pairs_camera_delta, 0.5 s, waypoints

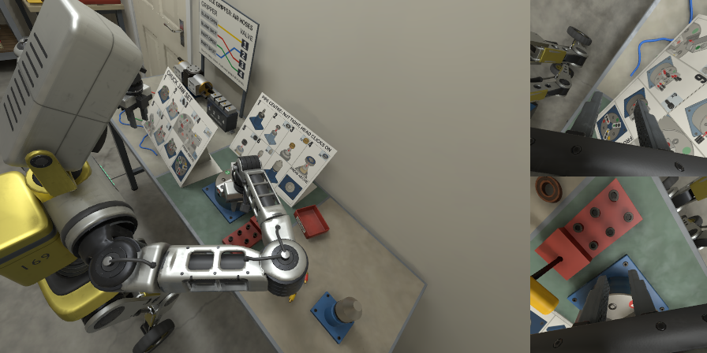R -89 103 803, -21 62 76, -93 10 -34, 27. L -447 -198 841, -22 62 76, 40 -65 65, 43. Base. Camera 820, 21 -62 -75

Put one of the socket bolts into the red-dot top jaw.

R: position x=+5 y=+77 z=+17 rotation rx=+0.1 ry=-1.5 rz=-1.2 | L: position x=+0 y=+0 z=+0 | base forward=+0 left=+0 turn_left=+0.0
